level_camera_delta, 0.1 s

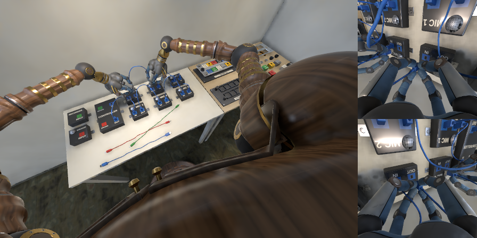R -194 650 657, -46 87 -16, -84 -37 41, 14, tips 0 -14 176, 20 -3 178, -3 19 178, -13 0 175. L -338 649 584, 44 83 33, -13 43 -90, 16, tips 0 15 176, 19 3 178, -2 -20 178, -14 0 176. Base. Camera 759, 0 88 47, 100 0 0

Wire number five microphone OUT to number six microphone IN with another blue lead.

R500509500500500500487t500500501i494503497m503495498r500500500 L500509499500500500485i494497497m503505497r501500499 B500500500
